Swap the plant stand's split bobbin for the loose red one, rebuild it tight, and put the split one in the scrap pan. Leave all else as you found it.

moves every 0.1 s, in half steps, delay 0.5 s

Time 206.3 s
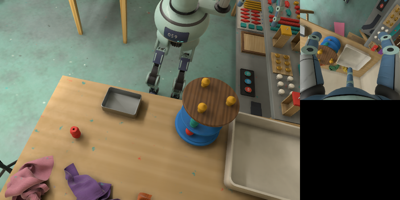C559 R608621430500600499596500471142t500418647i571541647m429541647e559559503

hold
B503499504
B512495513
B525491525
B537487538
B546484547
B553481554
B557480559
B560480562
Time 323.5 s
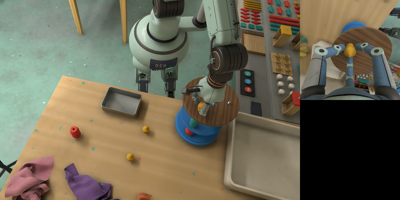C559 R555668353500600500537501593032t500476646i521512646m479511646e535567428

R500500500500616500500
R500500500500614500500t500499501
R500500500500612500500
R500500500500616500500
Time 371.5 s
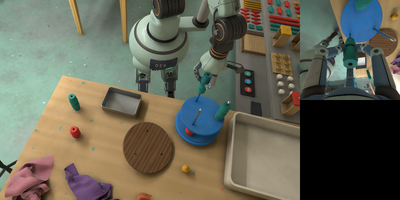C559 R561665381500600499418500443026t500479646i519510646m482511646e531558450

R442474510500512500500i487494494m512492494
R417490515500516500500
R403504519502520500500
R399514518502522502500
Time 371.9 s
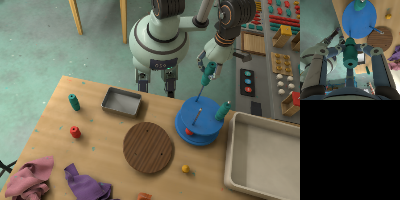C559 R561653381500600499417500444026t500479646i519510646m482511646e529557455

R399520518500524502500
R401524517500526502500
R399528516500528502500
R399532518500530502500
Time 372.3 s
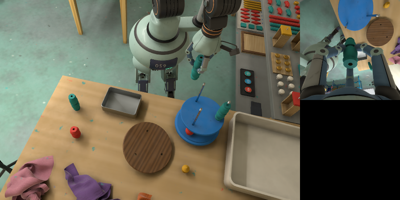C559 R547649384501600499412500453026t500479646i518510646m481510646e526556462

R401534519500530502500
R403534517502530502500
R401536517502532502500
R401538517500532502500
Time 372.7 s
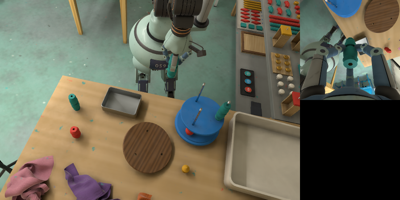C559 R522654388501600499404501473026t500479646i518510646m481510646e527556468

R403540517500532502500
R403540517500534502500
R403540517502534502500
R403542517502534502500
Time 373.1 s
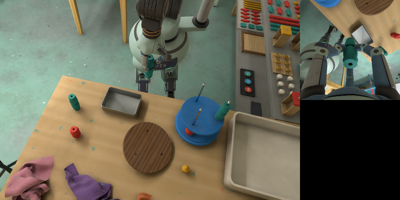C559 R500662392501600499400501496026t500479646i518510646m481510646e528556463

R403544515499534504500
R403546517499536504500m513493494
R405546517502536502500
R407548515502532502500
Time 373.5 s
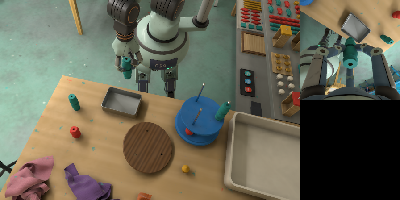C559 R479670396501600499402501521026t500479646i518510646m481510646e522558453

R405550515500532502500
R407550515500532502500
R407552517500532502500
R407554515500530502500
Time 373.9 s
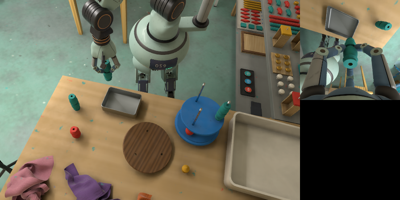C559 R458679400500600499411501546026t500479646i518510646m481510646e509561443

R407556515500530502500
R411558516500528502500
R415560515500526502500
R417564513500524502500
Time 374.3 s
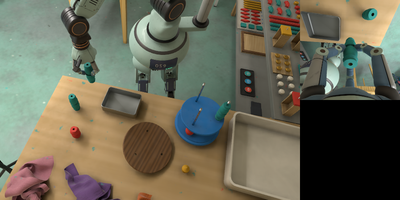C559 R438690404500600499424501565026t500479646i518510646m481511646e493569437

R426570512500522502500
R442566510500518502500
R465556505500512502500
R486546502500508502500
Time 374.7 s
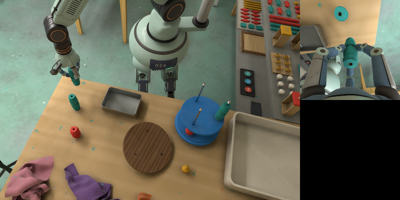C559 R419702407500600499440501580026t500479646i518510646m481511646e476580433

R496536499
R500522498
hold
R500502500
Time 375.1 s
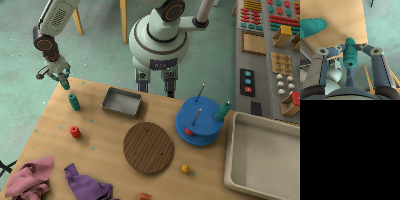C559 R406716409500600499451501587026t500479646i518510646m481511646e463591432

hold
hold
Rt500505498i494496497m507497497
Rt500501500i499500500m501500500
